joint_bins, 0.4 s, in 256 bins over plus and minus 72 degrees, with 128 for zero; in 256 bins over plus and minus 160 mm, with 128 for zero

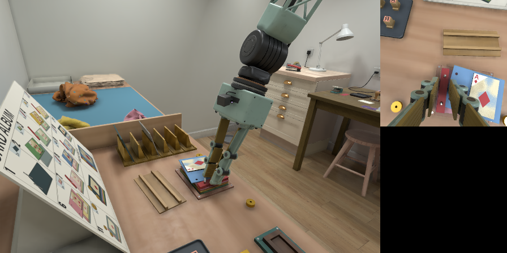R joints 51 48 108 55 19 77, 614 -579 857, 34 0 -94, 1 -100 0, 25. Torso joints 158. Base. Camera 927 -168 1218, -45 -80 -40, -88 48 3

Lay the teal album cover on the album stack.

128 127 128 126 129 130 37 128 128 128 128
